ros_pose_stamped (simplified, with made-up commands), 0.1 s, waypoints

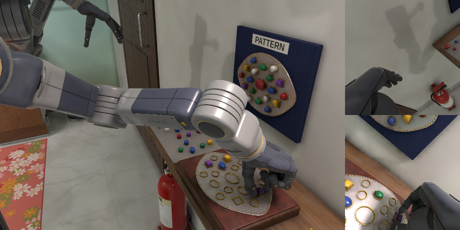R 522 -308 44, 0 0 -100, 100 -1 0, 7, tips 15 31 125, 15 64 126, 7 43 73, -10 41 64, -21 38 58. L 334 341 232, 0 0 -100, -100 0 0, 96, tips 15 12 123, 21 -106 124, 4 -106 125, -13 -107 122, -28 -104 102. Base. Camera 227 -611 424, 31 83 -47, 93 -37 -4
right_pose: {position: {x: 0.5221, y: -0.3077, z: 0.0437}, orientation: {x: 0.710, y: 0.705, z: 0.000, w: 0.001}}
right_gripper: {position: 0.0075}
right_thumb: {thumb_x: 0.0149, thumb_y: 0.0306, thumb_z: 0.1248}
right_index: {index_x: 0.0151, index_y: 0.0636, index_z: 0.1258}
right_middle: {middle_x: 0.0066, middle_y: 0.0426, middle_z: 0.0726}
right_ring: {ring_x: -0.0098, ring_y: 0.0407, ring_z: 0.0644}
right_little: {little_x: -0.0214, little_y: 0.0382, little_z: 0.0584}
left_pose: {position: {x: 0.3336, y: 0.3410, z: 0.2318}, orientation: {x: -0.707, y: 0.707, z: 0.002, w: 0.001}}
left_gripper: {position: 0.0960}
left_thumb: {thumb_x: 0.0150, thumb_y: 0.0120, thumb_z: 0.1231}
left_index: {index_x: 0.0211, index_y: -0.1057, index_z: 0.1242}
left_middle: {middle_x: 0.0040, middle_y: -0.1062, middle_z: 0.1253}
left_ring: {ring_x: -0.0125, ring_y: -0.1069, ring_z: 0.1215}
left_little: {little_x: -0.0281, little_y: -0.1044, little_z: 0.1022}
base: {forward: 0.0000, left: 0.0000, turn_left: 0.000}

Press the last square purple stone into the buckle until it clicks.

right_pose: {position: {x: 0.5211, y: -0.3072, z: 0.0518}, orientation: {x: 0.705, y: 0.709, z: -0.001, w: 0.003}}
right_gripper: {position: 0.0080}
right_thumb: {thumb_x: 0.0149, thumb_y: 0.0304, thumb_z: 0.1248}
right_index: {index_x: 0.0154, index_y: 0.0630, index_z: 0.1259}
right_middle: {middle_x: 0.0066, middle_y: 0.0434, middle_z: 0.0743}
right_ring: {ring_x: -0.0099, ring_y: 0.0408, ring_z: 0.0645}
right_little: {little_x: -0.0211, little_y: 0.0383, little_z: 0.0585}
left_pose: {position: {x: 0.3338, y: 0.3412, z: 0.2317}, orientation: {x: -0.707, y: 0.707, z: 0.001, w: 0.000}}
base: {forward: 0.0001, left: -0.0002, turn_left: 0.000}
